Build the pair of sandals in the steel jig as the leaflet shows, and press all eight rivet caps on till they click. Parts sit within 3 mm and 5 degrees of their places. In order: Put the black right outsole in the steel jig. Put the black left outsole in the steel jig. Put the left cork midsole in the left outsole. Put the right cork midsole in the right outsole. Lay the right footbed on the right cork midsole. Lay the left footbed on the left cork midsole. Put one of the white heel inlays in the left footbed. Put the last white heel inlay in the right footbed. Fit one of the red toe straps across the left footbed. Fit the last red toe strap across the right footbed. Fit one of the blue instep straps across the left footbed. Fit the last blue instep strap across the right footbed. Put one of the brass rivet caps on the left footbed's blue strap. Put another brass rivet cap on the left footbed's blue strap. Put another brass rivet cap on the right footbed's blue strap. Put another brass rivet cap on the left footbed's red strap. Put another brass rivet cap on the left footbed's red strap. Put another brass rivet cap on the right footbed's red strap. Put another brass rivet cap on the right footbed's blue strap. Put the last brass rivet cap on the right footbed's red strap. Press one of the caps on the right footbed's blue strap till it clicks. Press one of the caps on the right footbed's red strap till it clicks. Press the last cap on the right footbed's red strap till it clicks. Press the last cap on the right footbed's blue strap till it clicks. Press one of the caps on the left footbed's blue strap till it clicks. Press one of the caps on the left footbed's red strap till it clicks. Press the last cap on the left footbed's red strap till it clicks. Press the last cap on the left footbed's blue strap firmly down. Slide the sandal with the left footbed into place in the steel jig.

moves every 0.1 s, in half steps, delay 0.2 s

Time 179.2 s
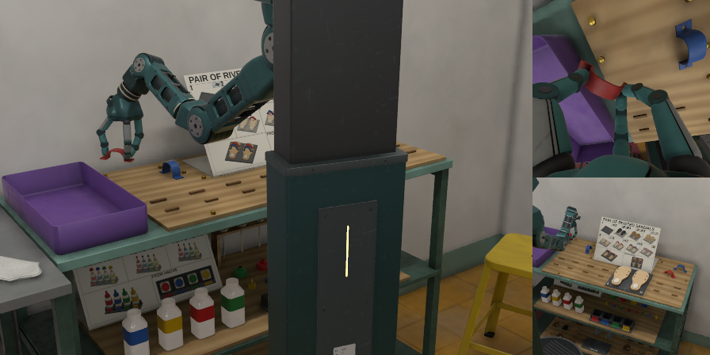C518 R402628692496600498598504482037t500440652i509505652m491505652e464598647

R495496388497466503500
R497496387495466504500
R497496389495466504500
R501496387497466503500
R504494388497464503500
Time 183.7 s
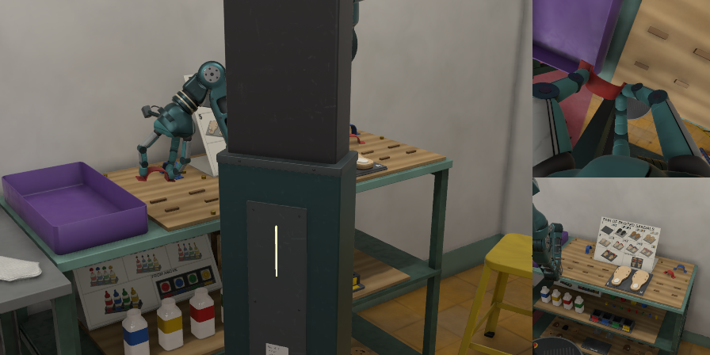C518 R443622644480598499590519538037t500440652i509505652m491505652e499621625

B500500422
B500500426
B500500431
B500500436
B500500443
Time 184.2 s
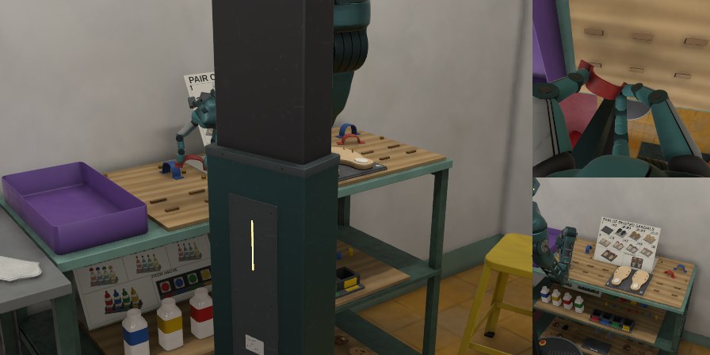C518 R463622662481598504598519512037t500440652i509505652m491505652e512621628

B500500450
R497500499 B500500457
B500500464
B500500472
B500500480
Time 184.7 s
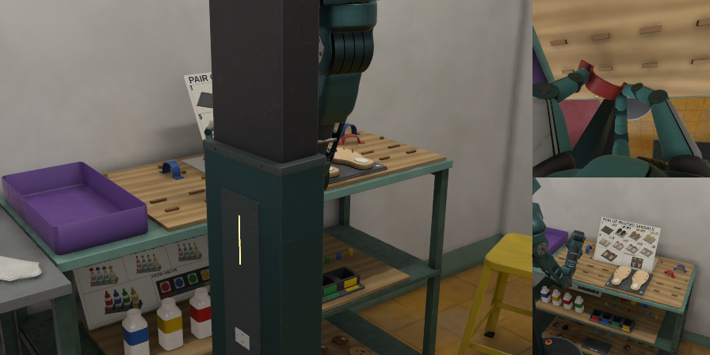C518 R479622671482598508598519494037t500440652i509505652m491505652e520621628

B500500488
B501500496
B507500500
B516500501
R503500501 B525500501
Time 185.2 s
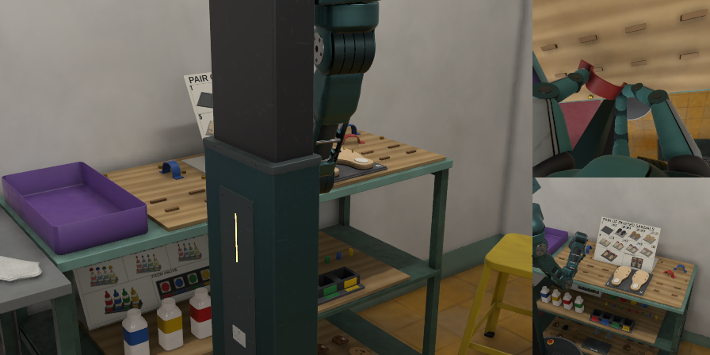C518 R482622672482598509598518491037t500440652i509505652m491505652e523621628

B534500501
B543500501
B551500500
B557500500
B562500500
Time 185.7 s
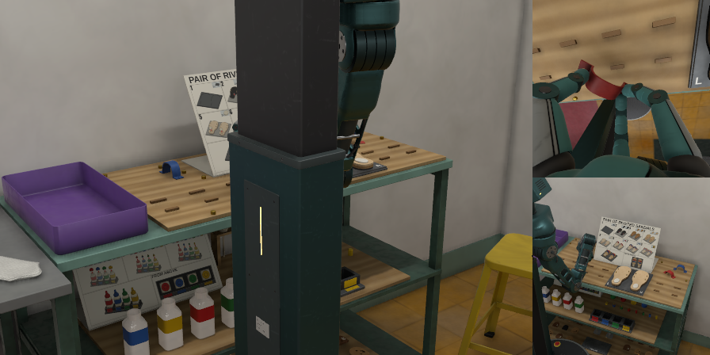C518 R500622685482598509598518491037t500440652i509505652m491505652e538621639

B567500501
B570500501
B572500501
B573500500
B572500500
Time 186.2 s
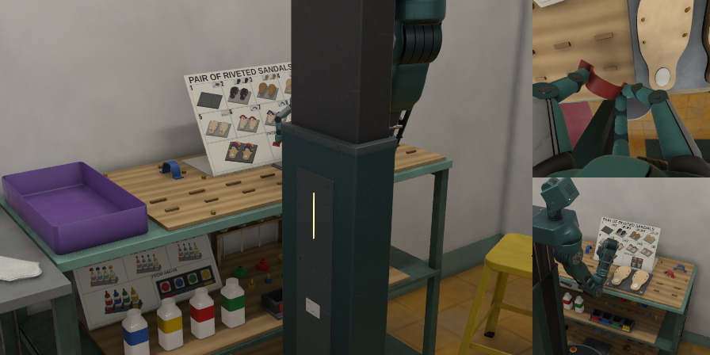C518 R529622705482598508598519491037t500440652i509505652m491505652e566622659

B570500500
B567500501
B563500501
B557500500
B550500500
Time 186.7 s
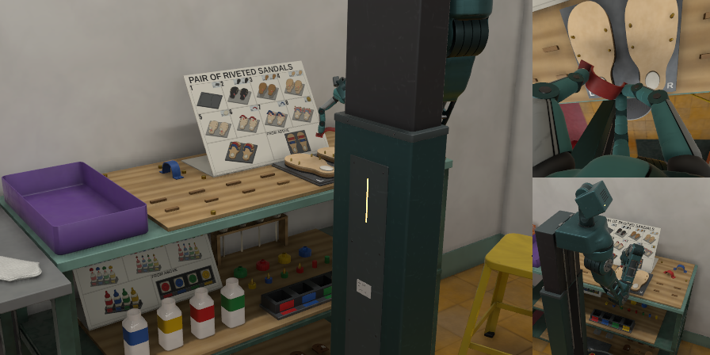C518 R555622724482598508598519491037t500440652i509505652m491505652e596622680

B543500500
B534500500
B525500500
B516500500
hold
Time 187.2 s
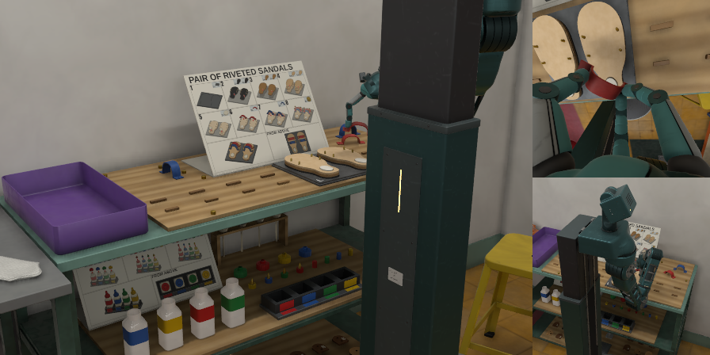C518 R572622736482598508598519491037t500440652i509505652m491505652e613622692

hold
hold
hold
hold
hold
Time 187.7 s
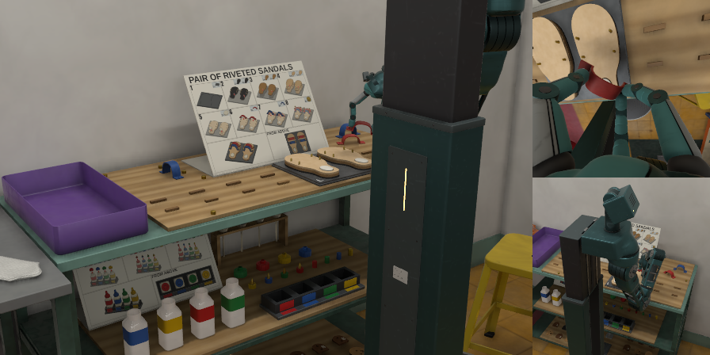C518 R573622737482598508598519491037t500440652i509505652m491505652e614622693

R485504500501494497500
R465508499500486496500
R445514499501478493500
R434516501501472491500
R425520501500468489500
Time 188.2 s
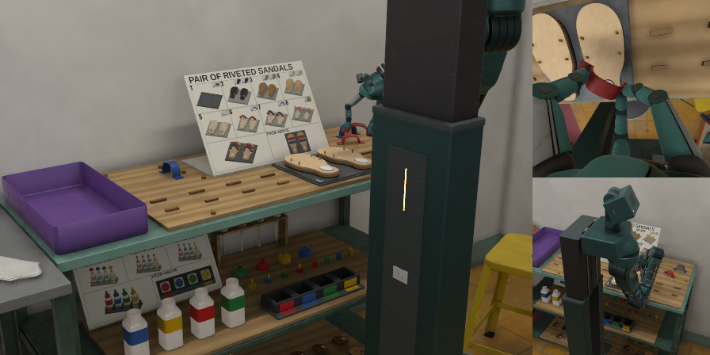C518 R565624737485599507599515503037t500440652i509505652m491505652e610620694

R420520500500466489500
R418520499501466491500
R420518500501466491500
R420520500499466492500
R422520500499466492500
